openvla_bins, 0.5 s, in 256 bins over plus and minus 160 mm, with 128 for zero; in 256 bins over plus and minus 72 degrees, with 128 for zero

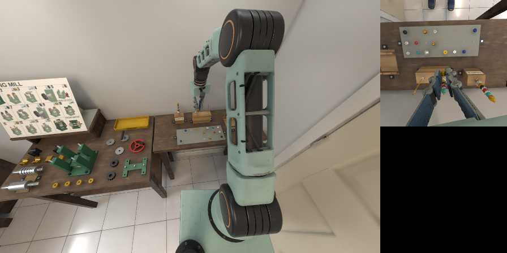R 51 -113 793, 0 62 79, -93 28 -22, 13. Base. Camera 734, 0 -62 -79

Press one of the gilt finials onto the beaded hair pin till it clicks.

123 79 132 128 128 128 0 128 128 128
